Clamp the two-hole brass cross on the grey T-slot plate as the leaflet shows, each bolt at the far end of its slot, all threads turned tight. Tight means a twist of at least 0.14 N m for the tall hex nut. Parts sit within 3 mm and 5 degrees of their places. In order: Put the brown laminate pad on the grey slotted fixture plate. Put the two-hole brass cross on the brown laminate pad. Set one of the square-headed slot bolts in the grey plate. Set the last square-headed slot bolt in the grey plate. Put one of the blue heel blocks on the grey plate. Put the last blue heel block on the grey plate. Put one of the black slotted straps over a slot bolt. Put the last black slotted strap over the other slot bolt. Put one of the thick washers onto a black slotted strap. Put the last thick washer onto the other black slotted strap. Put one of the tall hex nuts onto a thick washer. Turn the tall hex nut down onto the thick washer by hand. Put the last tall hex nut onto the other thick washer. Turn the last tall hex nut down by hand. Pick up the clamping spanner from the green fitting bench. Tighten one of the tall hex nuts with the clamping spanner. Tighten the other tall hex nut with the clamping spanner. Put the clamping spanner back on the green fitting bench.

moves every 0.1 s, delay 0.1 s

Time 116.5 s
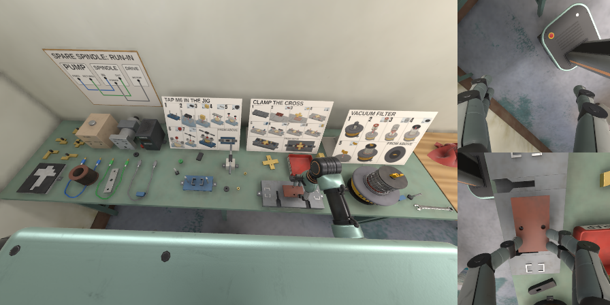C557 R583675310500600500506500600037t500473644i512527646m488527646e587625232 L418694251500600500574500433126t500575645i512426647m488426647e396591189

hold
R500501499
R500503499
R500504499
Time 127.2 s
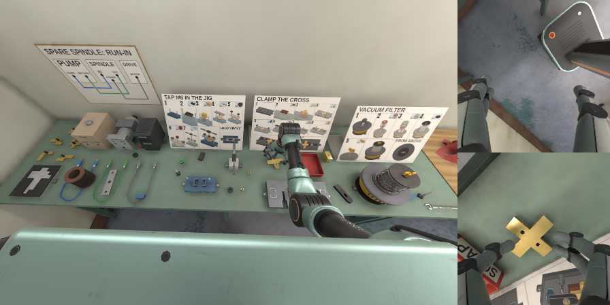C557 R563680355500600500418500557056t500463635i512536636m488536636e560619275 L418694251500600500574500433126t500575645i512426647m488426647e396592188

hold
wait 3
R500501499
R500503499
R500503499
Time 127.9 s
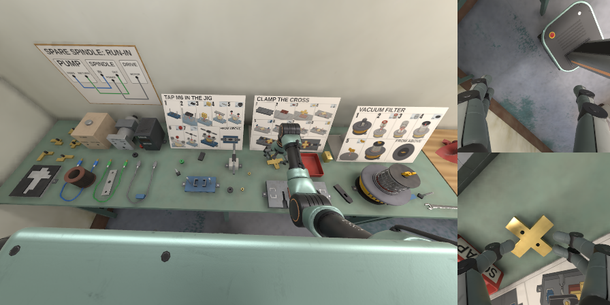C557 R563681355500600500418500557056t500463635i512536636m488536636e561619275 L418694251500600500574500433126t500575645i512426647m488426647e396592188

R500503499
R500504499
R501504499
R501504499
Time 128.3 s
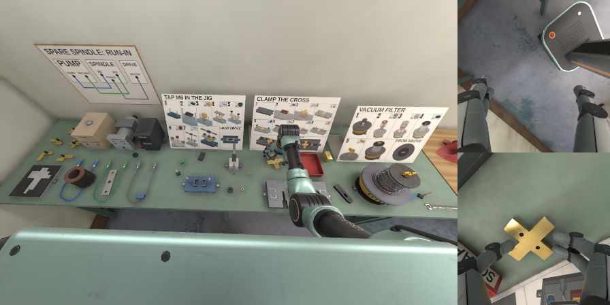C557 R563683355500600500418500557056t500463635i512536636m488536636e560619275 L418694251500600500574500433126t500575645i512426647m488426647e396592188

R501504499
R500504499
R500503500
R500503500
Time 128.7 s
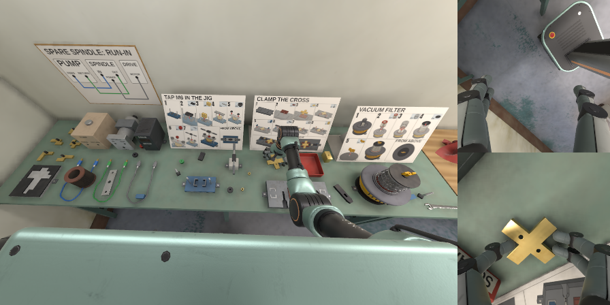C557 R563685355500600500418500557056t500463635i512536636m488536636e561619275 L418694251500600500574500433126t500575645i512426647m488426647e396592188

R500499499
hold
hold
hold
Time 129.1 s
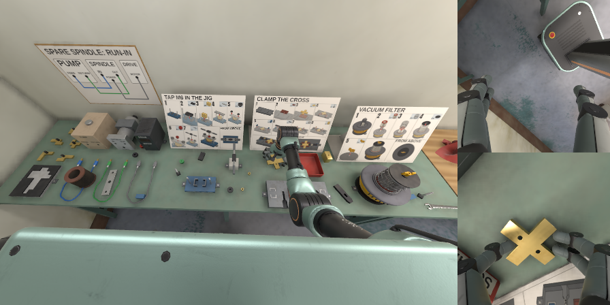C557 R563685355500600500418500557057t500462635i512536636m488536636e560619276 L418694251500600500574500433126t500575645i512426647m488426647e396592188

R501499499
hold
Rt500501499i500498498m500498498
Rt500505494i500495495m500495495
Ri500495495
Rt500503497i500496497m500496497
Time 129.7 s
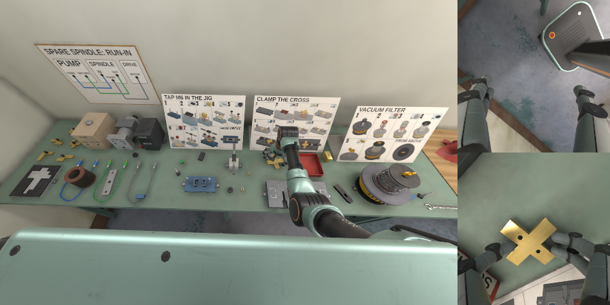C557 R563685355500600500418500557050t500466632i512533633m488532632e560619276 L418694251500600500574500433126t500575645i512426647m488426647e396592188

R500500499t500497504i500501501m500496499
R500501499m500495499
R500501499t500500502i500500499m500499500
R501501499t500509497i500495498m500497499
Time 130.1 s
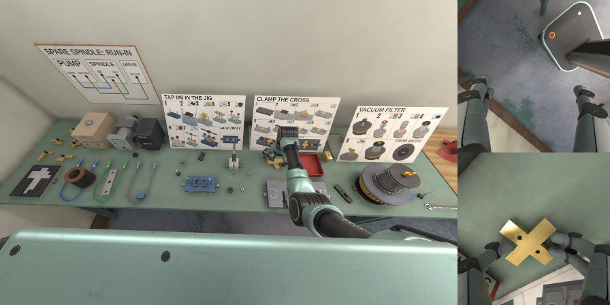C557 R563686355500600500418500557050t500464634i512533632m488529631e561619276 L418694251500600500574500433126t500575645i512426647m488426647e396592188

R501501499t500515494i500490496m500494498
R501501499t500516494i500489497m500491497
Rt500515494m500490497
R500502499t500515493i500488496m500489497
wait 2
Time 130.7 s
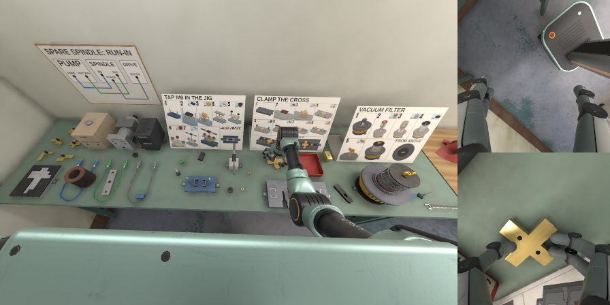C557 R563686355500600500418500557047t500466632i512532631m488529630e561619276 L418694251500600500574500433126t500575645i512426647m488426647e396592189

R501501499
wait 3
R501502499
hold
hold
Rt500516492i500489497
hold
hold
R501495499
R501489498
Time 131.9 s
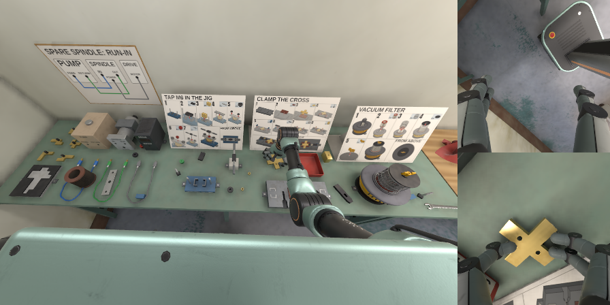C557 R563686355500600500418499557047t500466632i512532631m488529630e561619276 L418694251500600500574500433126t500575645i512426647m488426647e396592189

R502481496500501500500
R503476490500502500500
R508470478500503500500
R513469467500504500500
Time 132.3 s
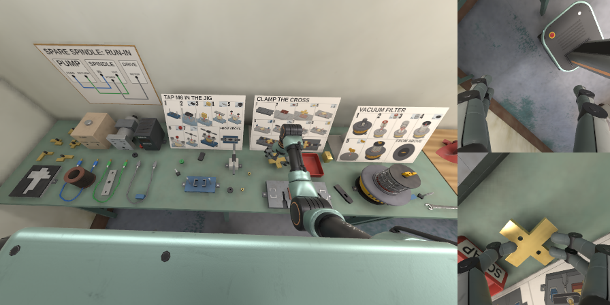C557 R564678351500600500419500559047t500467632i512532632m488530631e561621273 L418694251500600500574500433126t500575645i512426647m488426647e396591188

R519476456500505500500
R522485447500507500500
R524491442499507500500
R523495443499507500500
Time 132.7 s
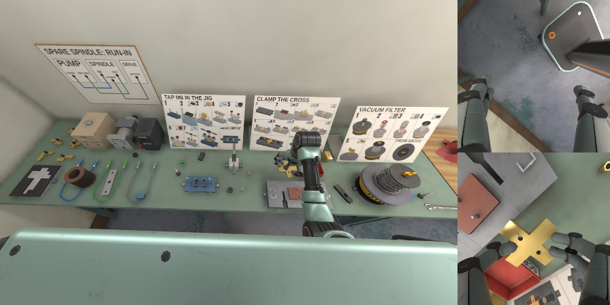C557 R572669331500600501425499566047t500467632i512532632m488530631e569626256 L418694251500600500574500433126t500575645i512426647m488426647e396591188

R520499450499507500500
R517501459499506500500
R512503471500504500500
R507504481500502500500
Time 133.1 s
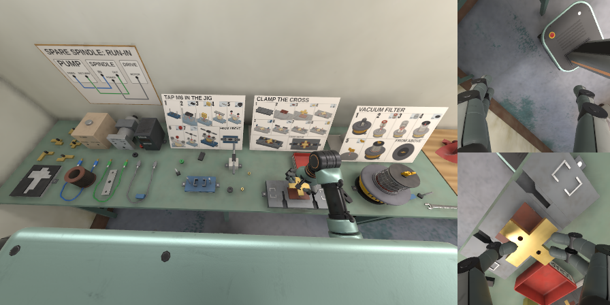C557 R580669312500600500431500572047t500467632i512532632m488530631e584626236 L418694251500600500574500433126t500575645i512426647m488426647e396592189

R504506490
R502507497
R500504499
hold
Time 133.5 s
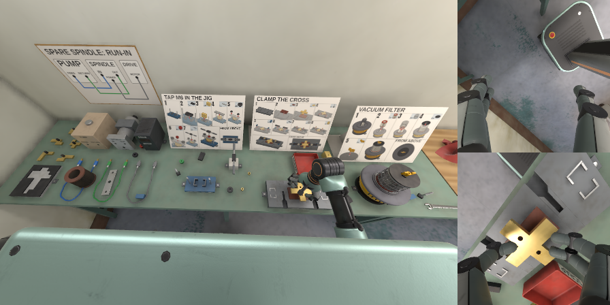C557 R582672308500600500432500573047t500467632i512532632m488530631e588624229 L418694251500600500574500433126t500575645i512426647m488426647e396592189

hold
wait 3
Rt500515492i500489497
hold
hold
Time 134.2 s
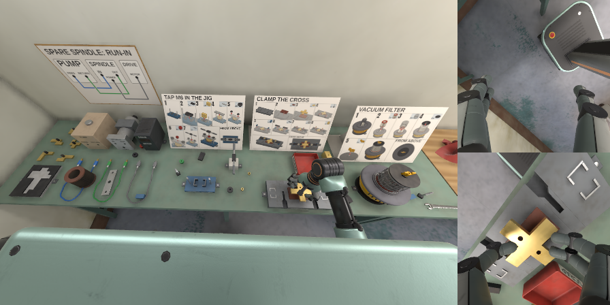C557 R582672308500600500432500573047t500467631i512532632m488530631e588624229 L418694251500600500574500433126t500575645i512426647m488426647e396592188

hold
R500498500502500501500
R499500500
R500502499501499500500
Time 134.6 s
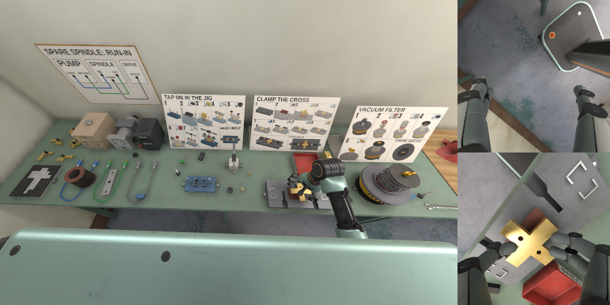C557 R582672308499600502432498573047t500467631i512533632m488530631e589624229 L418694251500600500574500433126t500575645i512426647m488426647e396592188

R500503499
R500503500
R500503500
R500503500
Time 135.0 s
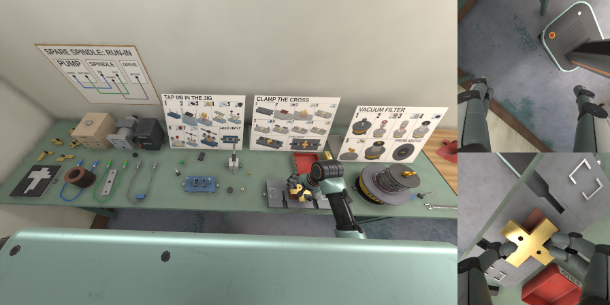C557 R582674308499600502431498573047t500467631i512533632m488530631e588624228 L418694251500600500574500433126t500575645i512426647m488426647e396592189

R500504500
R500504500
R500503500
R500502500
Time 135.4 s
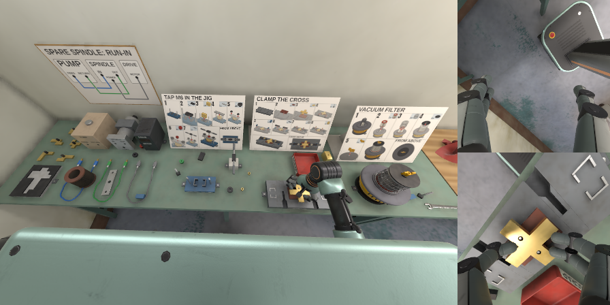C557 R582676308499600502431498572047t500467631i512532632m488530631e587624228 L418694251500600500574500433126t500575645i512426647m488426647e396592189

R499502500
R500502500
R500499500
Ri500490498
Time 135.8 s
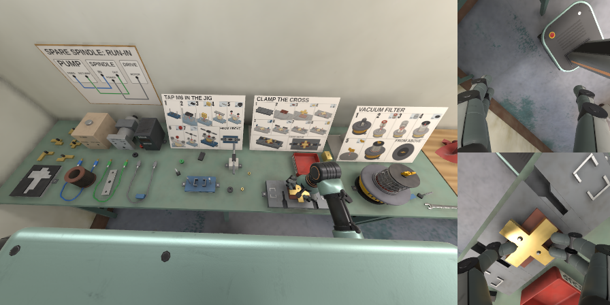C557 R582677308499600503431497572047t500467631i512532631m488530631e587624228 L418694251500600500574500433126t500575645i512426647m488426647e396592189

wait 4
Rt500514493i500490498
Rt500507497i500495499m500495498
Rt500500501i500500501m500500501
Rt500499501i500502502m500502500
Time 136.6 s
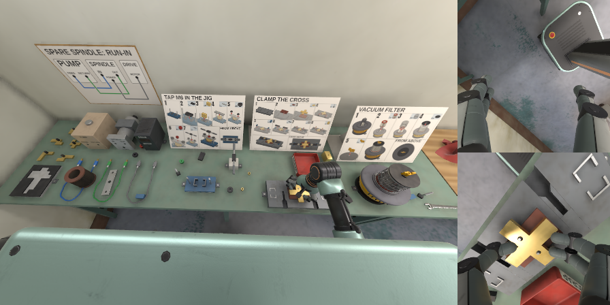C557 R582677308499600503431497572047t500467631i512532632m488530631e587624228 L418694251500600500574500433126t500575645i512426647m488426647e396592189

Rt500497504i500503504m500504500
Rt500497505i500504505m500504501
Rt500497505m500503502
R500501499t500498503i500500501
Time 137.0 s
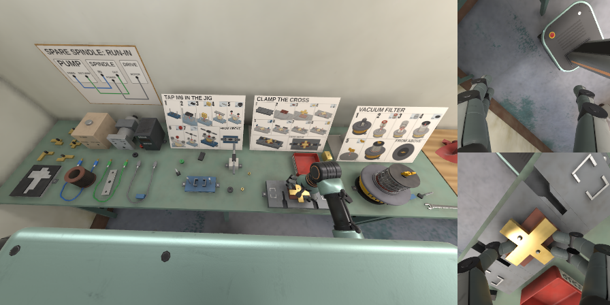C557 R582676308499600503431498572053t500464635i512536636m488533632e587624228 L418694251500600500574500433126t500575645i512426647m488426647e396592189

Rt500495503
Rt500497500
Rt500497499
Rt500498499
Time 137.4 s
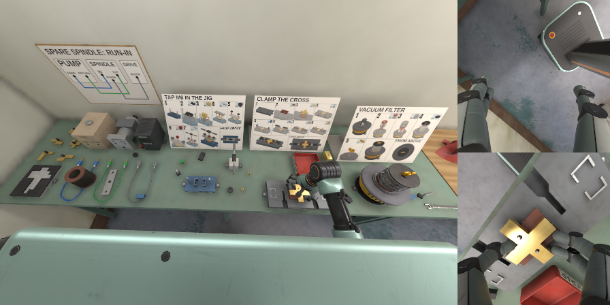C557 R582676308500600502431498572054t500464635i512536637m488534633e587624228 L418694251500600500574500433126t500575645i512426647m488426647e396592189

Rt500499499
R501498499t500500499
R501493499499500500500
R505486500t500501500m500503504
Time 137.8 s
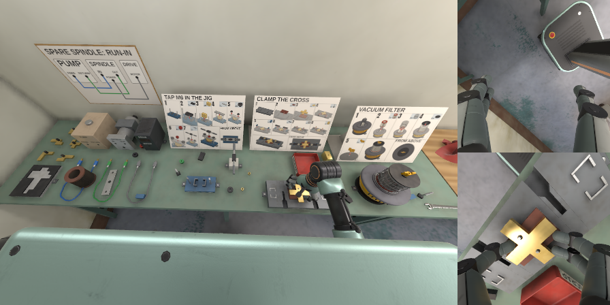C557 R582676308499600502431498573055t500464634i512536637m488534633e587624228 L418694251500600500574500433126t500575645i512426647m488426647e396592189

R513480503498500499500t500499502
R524476506498501499500i500501500m500501502
R536472508
R544470509
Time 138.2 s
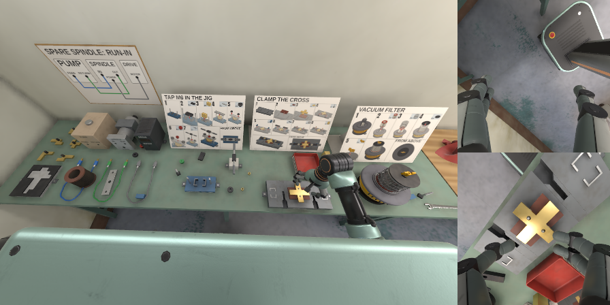C557 R589667310501600500432501573057t500463635i512536637m488537637e596621232 L418694251500600500574500433126t500575645i512426647m488426647e396592189

R549468511500501501500
R550467511
R550466511500501500500
R548466511
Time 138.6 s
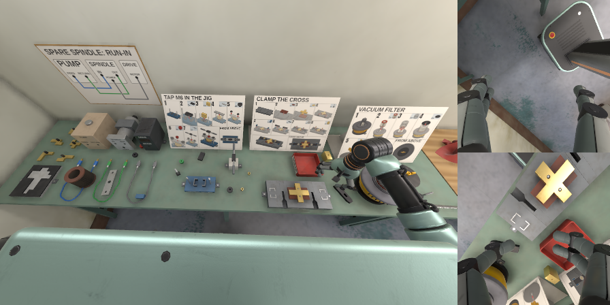C557 R610653315500600500432500574057t500463635i512537637m488537636e620601236 L417694251500600500574500433126t500575645i512426647m488426647e396592189

R548466511500501500500
R549466511500502500500
R548467511
R543470509
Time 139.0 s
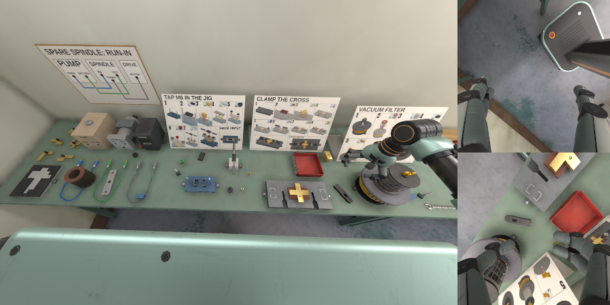C557 R632638320500600500434500575057t500463635i512537637m488537636e632582240 L418694251500600500574500433126t500575645i512426647m488426647e396592189

R535476507
R524483505500501499500
R516488503
R508493501
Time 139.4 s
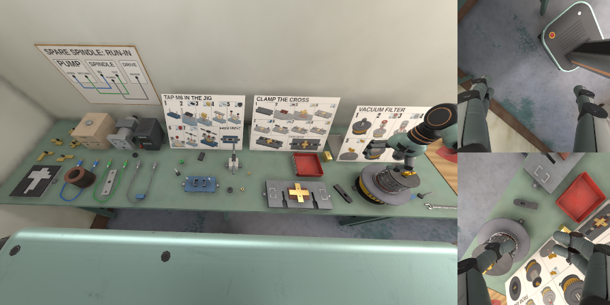C557 R646629322500600500435500576057t500463635i512537637m488537636e634577244 L417694251500600500574500433126t500575645i512426647m488426647e396592188

R502497500
hold
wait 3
R499499500
hold
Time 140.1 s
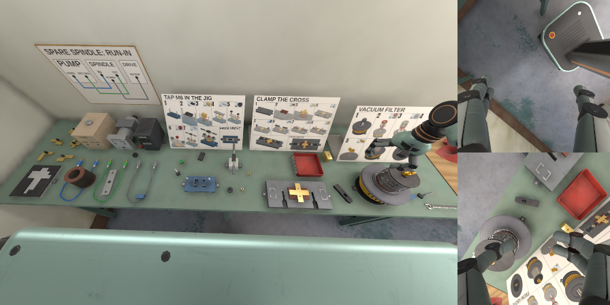C557 R648628323500600500435501576057t500463635i512537637m488537636e634577245 L417694251500600500574500433126t500575645i512426647m488426647e396592188

hold
R499498499
B500497500
R499499499 B500488500
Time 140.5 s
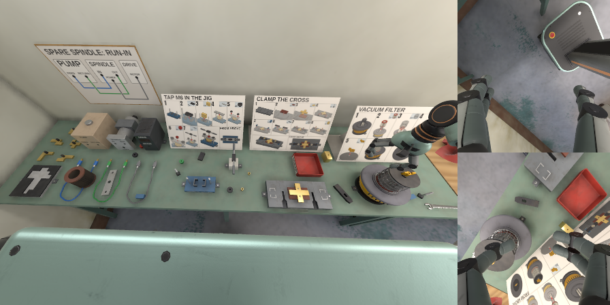C557 R647628323500600500435501576057t500463635i512537637m488537636e634578245 L418694251500600500574500433126t500575645i512426647m488426647e396592188

B500475500
B500464500
B500454500
B499445500
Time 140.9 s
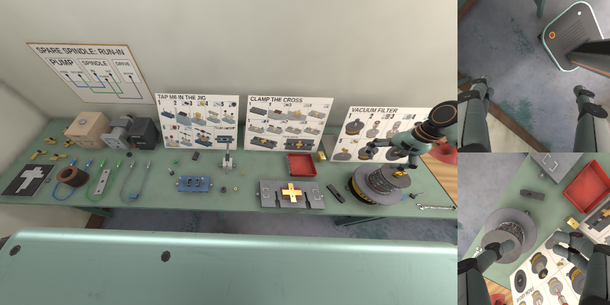C557 R648627323501600500435501576057t500463635i512537637m488537636e633577245 L419694251500600500574500433126t500575645i512426647m488426647e395592188

B499439500
B500438500
B500438500
B499438500
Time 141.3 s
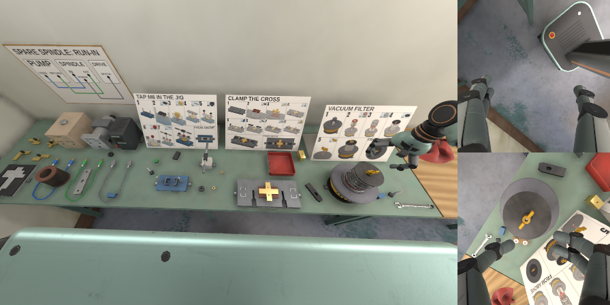C557 R647628323500600500435500576057t500463635i512537637m488537636e629577246 L417694251500600500574500433126t500575645i512426647m488426647e392592189

B499444500
B500449500
B500457500
B500467500
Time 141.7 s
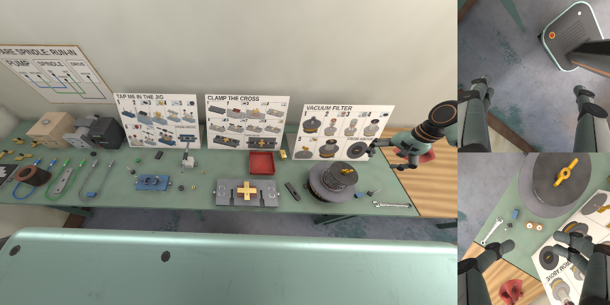C557 R647628323500600500435500576057t500463635i512537637m488537636e630577246 L417694251500600500574500433126t500575645i512426647m488426647e392592189

B500479500
hold
hold
hold
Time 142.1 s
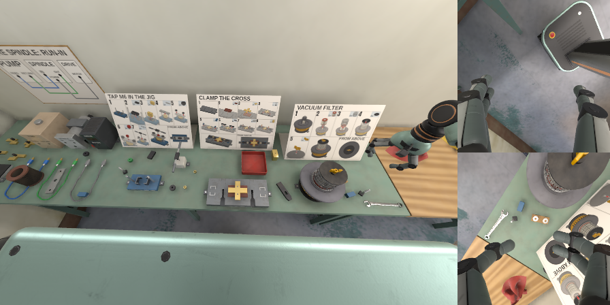C557 R646628323500600500435500576057t500463635i512537637m488537636e632577245 L416694251500600500574500433126t500575645i512426647m488426647e394591189

hold
hold
hold
hold
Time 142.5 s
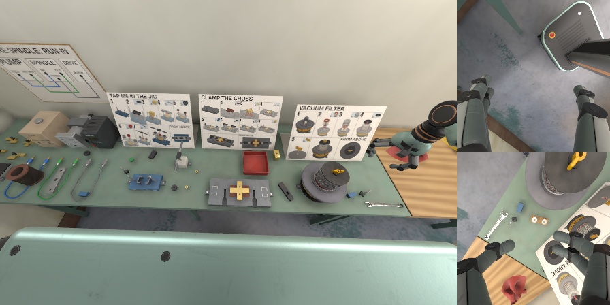C557 R648628323501600500435501576057t500463635i512537637m488537636e634577245 L418694251500600500574500433126t500575645i512426647m488426647e396592188

hold
hold
R501504497t500502498i500497495m500496495
R505513494t500512494i500488494m500488494
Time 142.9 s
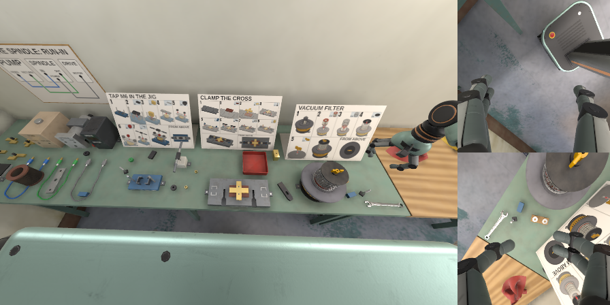C557 R648628323500600500435500576057t500463635i512536636m488536636e634577245 L418694251500600500574500433126t500575645i512426647m488426647e396592188

R510523491i500488495m500488495
R515531488500499500500i500490498m500490498
R519540485
R520545484501499500500t500502500i500495500m500495500
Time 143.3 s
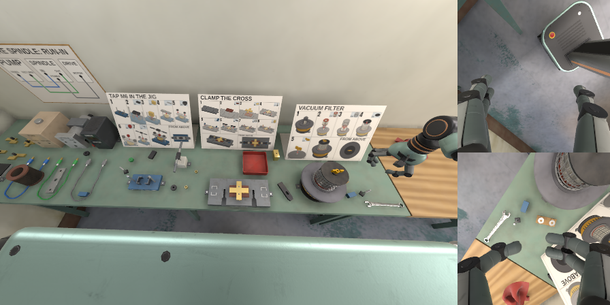C557 R653640319500600499434501575032t500474629i512524631m488523631e634578242 L417694251500600500574500433126t500575645i512426647m488426647e396592188

R520547483t500505500i500500499m500500499
R519544484500499500500t500508499i500498499m500499499
R515536487t500502500i500498500m500499500
R512526491500499499500t500500499i500497500m500497500
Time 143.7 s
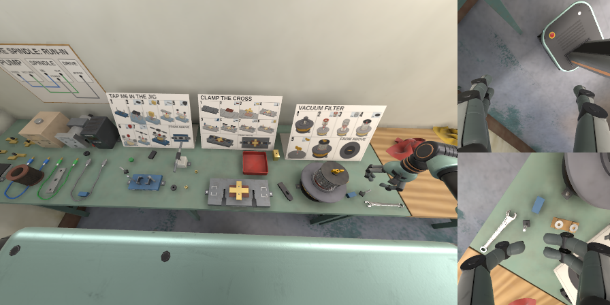C557 R662660312499600500433500575024t500480629i512521630m488521630e631585241 L417694251500600500574500433126t500575645i512426647m488426647e396592189

R508518493t500504497i500494498m500493498
R503513496t500501500i500499500m500499500
R501509498t500499501i500501501m500501501
R500507499
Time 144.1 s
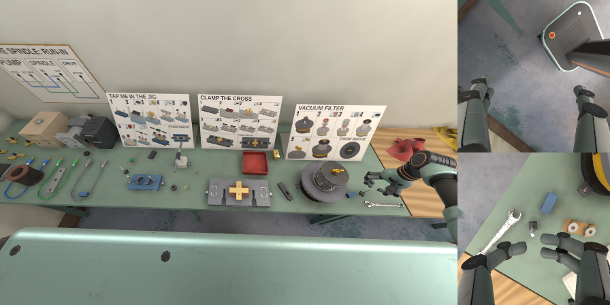C557 R665668309500600500433500574019t500481628i512517629m488517629e628590242 L417694251500600500574500433126t500575645i512426647m488426647e396592189

R499504499
hold
hold
hold
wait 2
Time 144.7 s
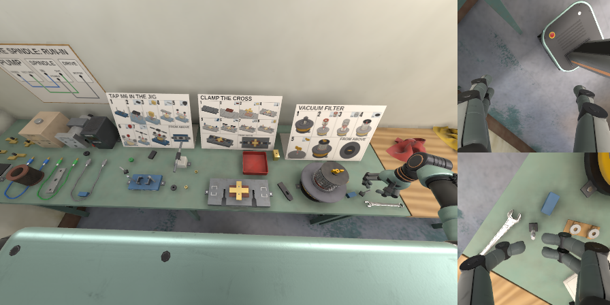C557 R665670309500600500433500574023t500479629i512519631m488519630e627591242 L417694251500600500574500433126t500575645i512426647m488426647e396592189

R500499500
hold
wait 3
R501499500501500500500
hold
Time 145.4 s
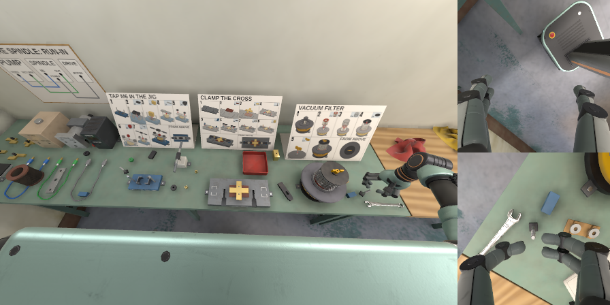C557 R665670309500600500433500574023t500479629i512519631m488519630e627592242 L417694251500600500574500433126t500575645i512426647m488426647e396592188

hold
R500500500
R500502500
R499504500
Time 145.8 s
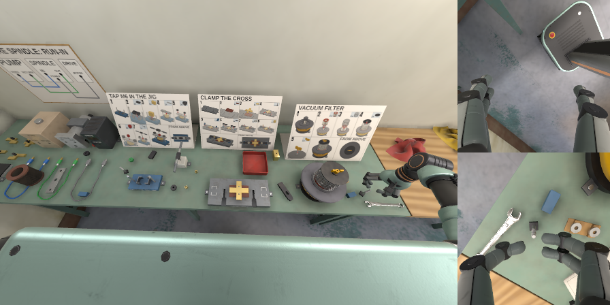C557 R666670309500600500433500574023t500479629i512519631m488519630e627592242 L417694251500600500574500433126t500575645i512426647m488426647e396592189

R499504500
R499504500
R499504500
R499504500
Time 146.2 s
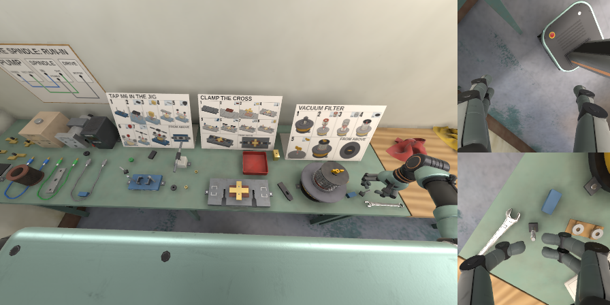C557 R665673309500600500433500574023t500479629i512519631m488519630e626593243 L417694251500600500574500433126t500575645i512426647m488426647e396592188

R499504499
R499505499
R499505499
R500504500
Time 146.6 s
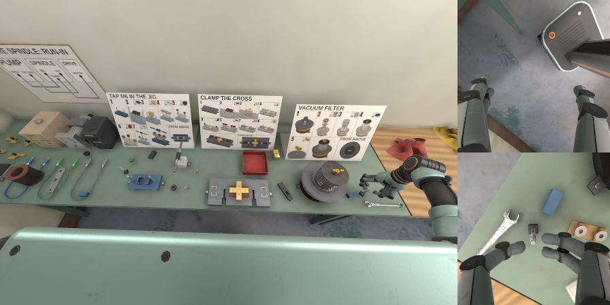C557 R665675309500600501433500574023t500479629i512519631m488519630e625594244 L417694251500600500574500433126t500575645i512426647m488426647e396592189

R500504500
R499504499
R499504499
R499504500
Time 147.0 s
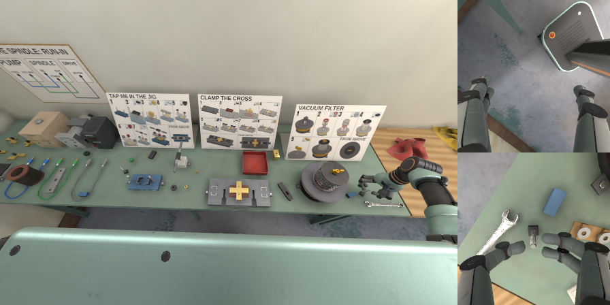C557 R665677309500600500433500574023t500479629i512519631m488519630e624596245 L417694251500600500574500433126t500575645i512426647m488426647e396592188

R499503500
R500502499
R500500499
hold
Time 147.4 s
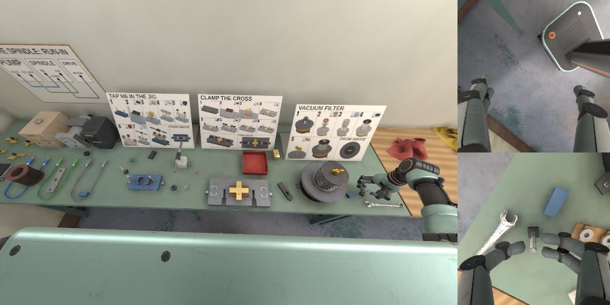C557 R665679309500600500433500574023t500479629i512519631m488519630e623597246 L417694251500600500574500433126t500575645i512426647m488426647e396592188

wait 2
Rt500505500i500495500m500495500
hold
Rt500505500i500495500m500495500
Ri500495500m500495500
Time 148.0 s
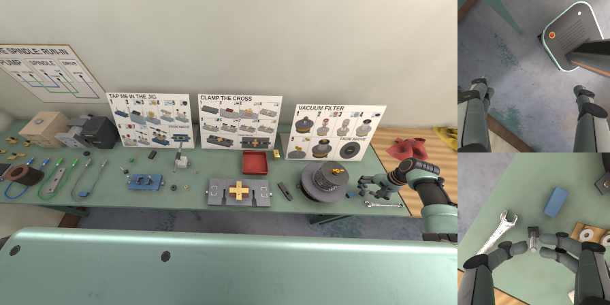C557 R665679309500600500433500574015t500483629i512515631m488515630e623597246 L417694251500600500574500433126t500575645i512426647m488426647e396592188

Rt500503500i500495500m500495500
Ri500495500m500495500
Rt500503500i500495500m500495500
Rt500504500i500495500m500495500
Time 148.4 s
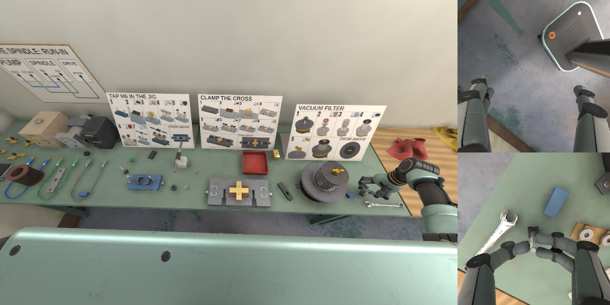C557 R665679309500600500433500574006t500487629i512510631m488509631e623597246 L417694251500600500574500433126t500575645i512426647m488426647e396592188

Rt500504500i500495500m500495500
Rt500499500i500499500m500500499
Rt500501499i500498498m500500499
Rt500503497i500496496m500499498
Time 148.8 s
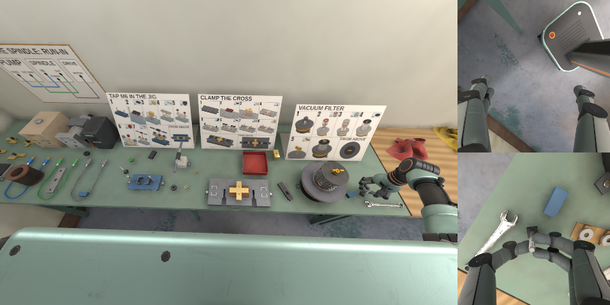C557 R665679309500600501433500574001t500488630i512507632m488506630e623597246 L417694251500600500574500433126t500575645i512426647m488426647e396592189

Ri500497497
Rt500504498i500496498m500497499
Rt500503499i500496499m500499500
Rt500501500i500497499m500501501
